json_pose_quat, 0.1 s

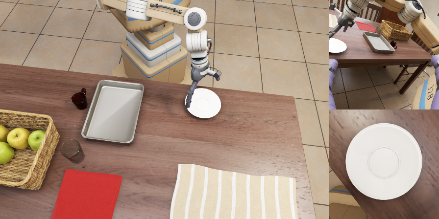R 612 -196 78, 31 4 -95, 14 -99 0, 126, tips 0 -93 133, 0 92 134. L 320 121 278, 21 -97 -12, -87 -24 43, 126, tips 0 75 146, 0 -74 147. Camera 954 -677 875, -40 33 -85, 61 79 2
{"right": {"position": [0.612, -0.196, 0.078], "rotation": [0.009, -0.985, -0.070, -0.158], "gripper": 0.126, "thumb": [0.000, -0.093, 0.133], "index": [0.000, 0.092, 0.134]}, "left": {"position": [0.320, 0.121, 0.278], "rotation": [0.521, 0.672, -0.327, 0.413], "gripper": 0.126, "thumb": [0.000, 0.075, 0.146], "index": [0.000, -0.074, 0.147]}}

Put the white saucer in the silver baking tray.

{"right": {"position": [0.618, -0.196, 0.046], "thumb": [0.000, -0.087, 0.137], "index": [0.000, 0.081, 0.140]}}
